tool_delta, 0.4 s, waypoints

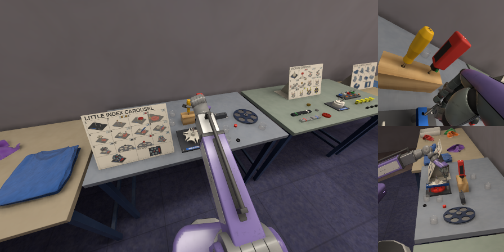R 85 524 674, 7 100 7, 33 -9 94, 0, tips 15 40 122, 23 57 122, 6 52 123, -8 30 70, -17 31 63. Base. Camera 644, 0 67 74, 100 0 0

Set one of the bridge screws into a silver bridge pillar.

R499500502496498500501t501504499i500497499m500499499r500500498l500500501 B500500500
